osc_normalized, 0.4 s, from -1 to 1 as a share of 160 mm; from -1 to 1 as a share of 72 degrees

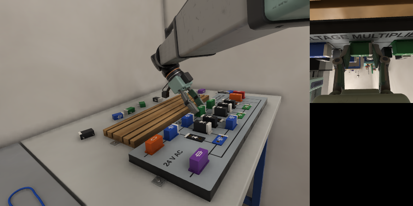R 546 -554 44, -64 1 -77, 0 -100 0, 45. Base. Camera 279 -12 256, 63 -72 -30, -77 -63 -9

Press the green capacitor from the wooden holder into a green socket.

[0.002, 0.000, 0.006, 0.002, 0.002, -0.001, -0.24, 0.000, 0.000, 0.000]
